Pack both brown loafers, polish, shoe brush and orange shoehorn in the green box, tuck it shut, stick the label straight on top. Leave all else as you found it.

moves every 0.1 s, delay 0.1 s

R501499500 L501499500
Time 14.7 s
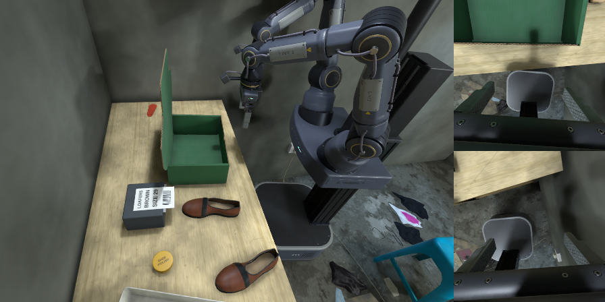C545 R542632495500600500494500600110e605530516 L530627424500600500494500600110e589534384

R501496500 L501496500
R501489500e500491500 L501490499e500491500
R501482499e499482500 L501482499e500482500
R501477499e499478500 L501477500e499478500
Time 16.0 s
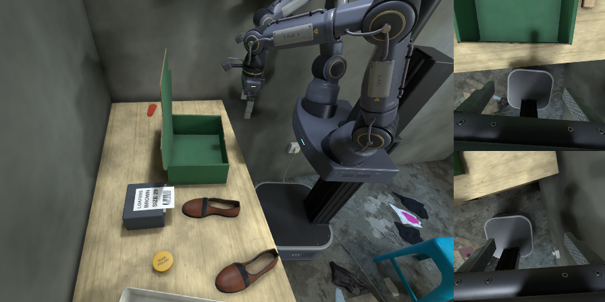C545 R542621495500600500494500600110e604520516 L530616424500600500494500600110e588524384

B520509514
B534515524
B545520531
B550522534
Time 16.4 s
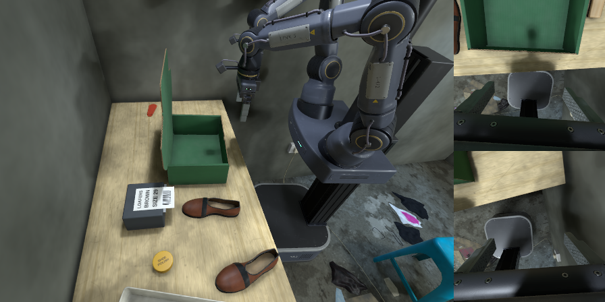C545 R530621485500600500489500599110e587520507 L521616413500600500489500599110e579524375

B550522535
B545520532
B537516526
B524511517
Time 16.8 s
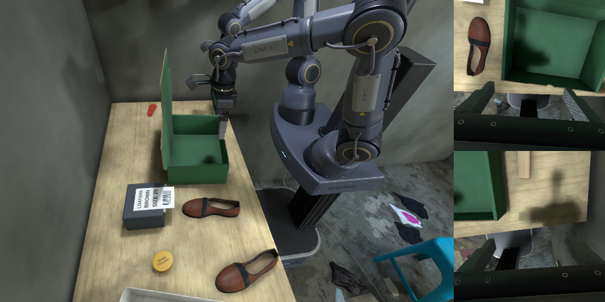C545 R505621462500600500479500598110e562520491 L503616390500600500479500598110e567524359

L503498502 B510505507
hold
hold
hold
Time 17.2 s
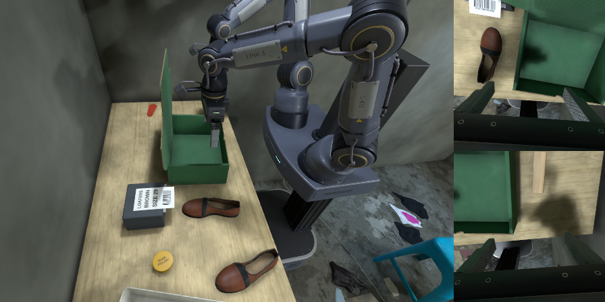C545 R502621457500600500477500597110e559520489 L501616386500600500477500597110e566523357

hold
hold
hold
hold
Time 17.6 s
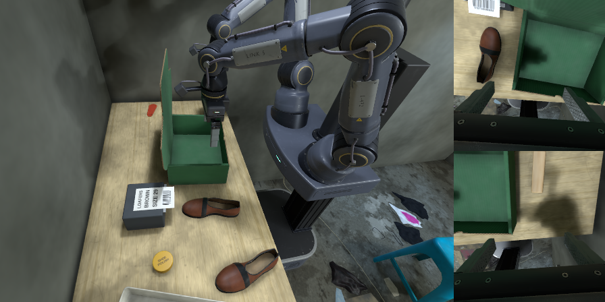C545 R501621457500600500477500597110e559520489 L501616385500600500477500597110e565524357

R507489517499500503500 L503513485500502498500
R513479535499500506500 L505527469501505496500
R516474542499500507500 L507533464501506495500
R515476538499500506500 L506532465501506495500
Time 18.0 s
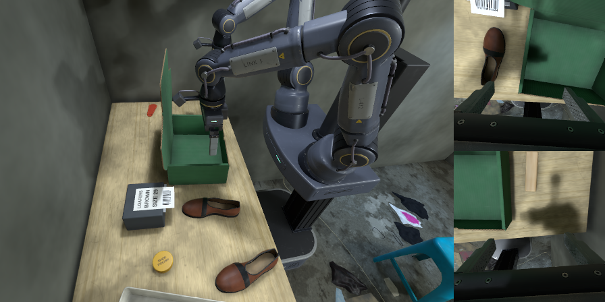C545 R505616467494600499477500597110e574519495 L502624377504600501482500598110e562526353

R510485524499500503500 L505534465501506494500
R504495509 L505535465501506494482
L504536467500505495500
L505536470500505495500
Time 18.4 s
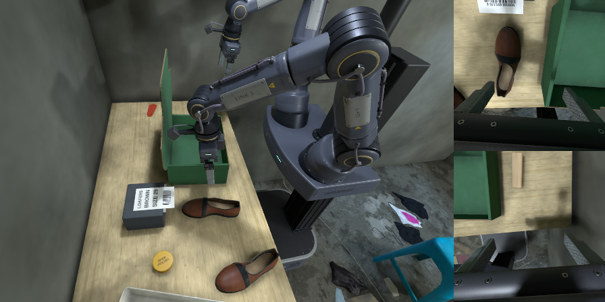C545 R508611475490600498477500597110e582520497 L503639362513599501491500600110e554533347

L505536471501506495500
L505534473501505496500
L504521484500503498500
L502508495
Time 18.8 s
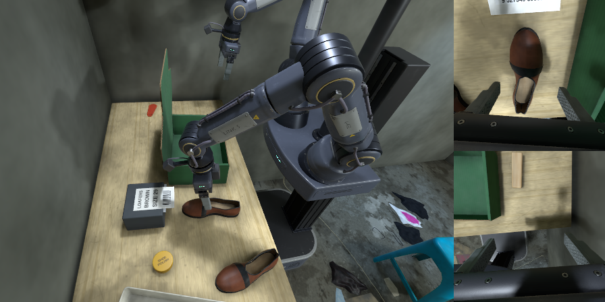C545 R508611475491600498477500597110e582520497 L504654350521598501498500600092e547541342

L500500500500500500500
hold
L501499500
hold
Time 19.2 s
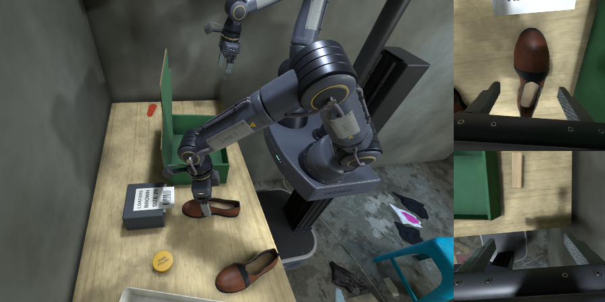C545 R508611475491600498477500597110e582520497 L504655350521598501499500600092e547542342

hold
R502499500 L501498500
R502498500 L502498500
hold
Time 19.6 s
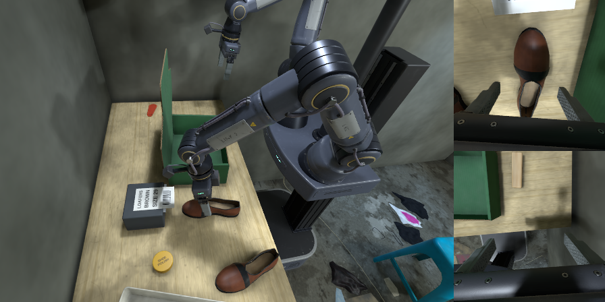C545 R508610475491600498477500597110e582520497 L505655350521598500499500600092e547541342

hold
hold
L503516501
L506531501
L507532501500499500500
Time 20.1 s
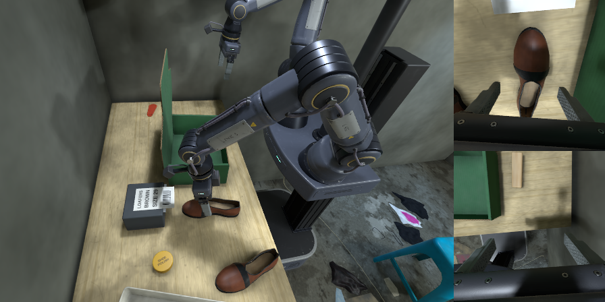C545 R508610475491600498477500597110e582520497 L505659350521598501499500600092e544544342

L505523500500499500482
L504515500
L503509500
L502504500
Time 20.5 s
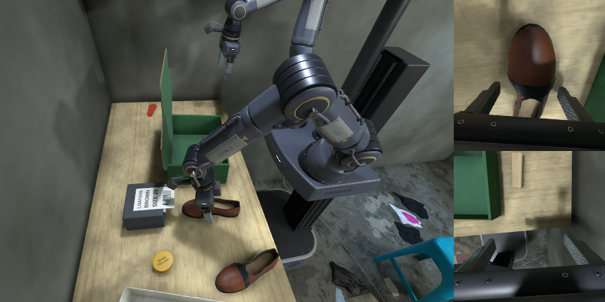C545 R508610475491600498477500597110e582520497 L507669350521598501498500600091e540548342

hold
hold
L501499500500500500473
hold
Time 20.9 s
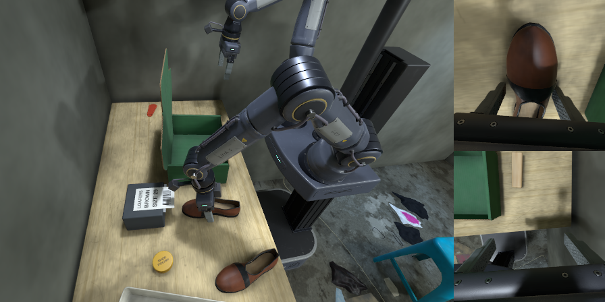C545 R508610475491600498477500597110e582520497 L507669350521598501498500600067e540549342

hold
hold
hold
hold
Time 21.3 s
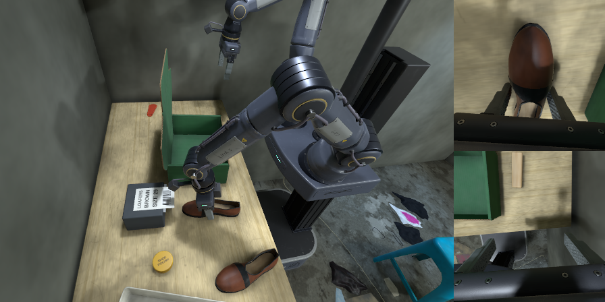C545 R508610475491600498477500597110e582520497 L507669350521598501498500600055e540549342

L500483502500498501500
L499466505500495501500
L497460509500490501500
L496463513501484501500
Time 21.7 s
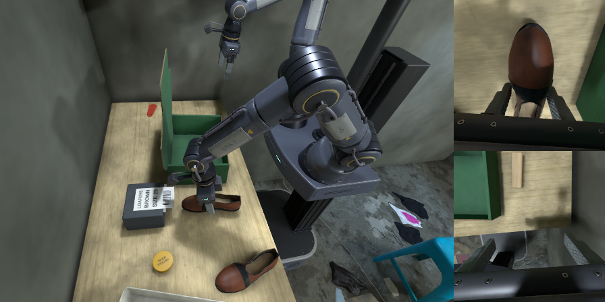C545 R508610475491600498477500597110e582520497 L506658352520598502489500599055e546542343

L495467514501482502500
L494469515502482502500
L494472516502482502500
L493473517501482502500
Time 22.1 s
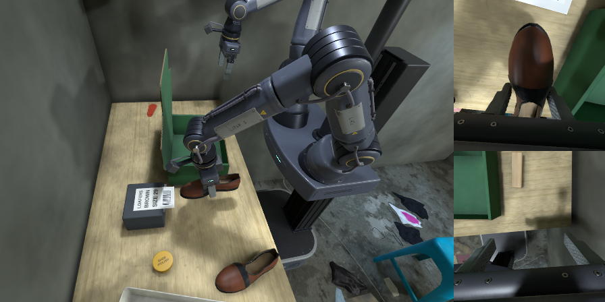C545 R508610475491600498477500597110e582520497 L504645359515598510463497593055e553535345

L492477519501482501500
L492482520501483501500
L495489513501490501500
hold
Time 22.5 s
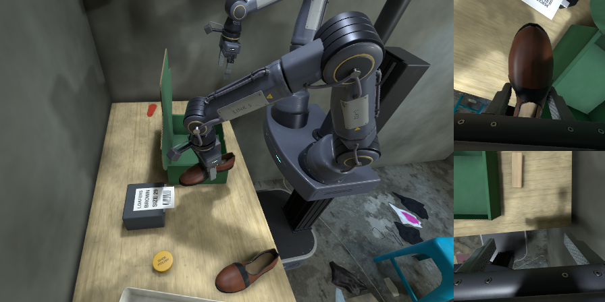C545 R508610475491600498477500597110e582520497 L501637366511598514443495582055e555532349

hold
hold
hold
L501500500
hold
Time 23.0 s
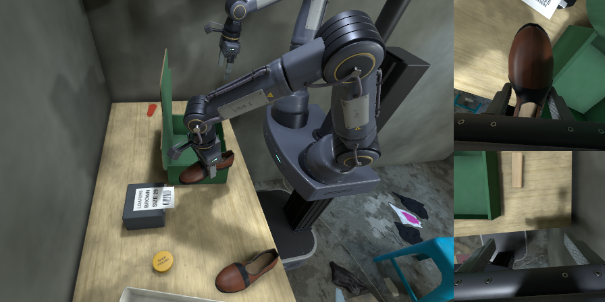C545 R508610475491600498477500597110e582520497 L501638366511598514443495582055e555532349

hold
hold
L496495510501491501500
L491492522501484502500
L488493528501482502500
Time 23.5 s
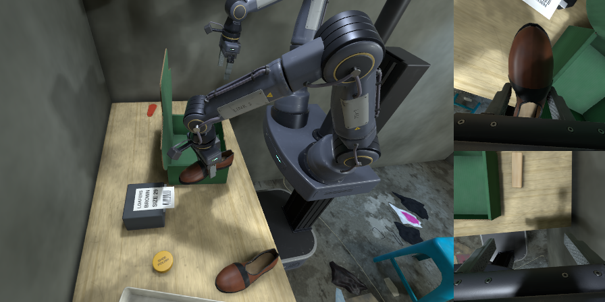C545 R508610475491600498477500597110e582520497 L499637369509598516436494577055e555531351

L487496530501482502500
L486498532502481502500
L486499531502482502500
L486501532501482502500
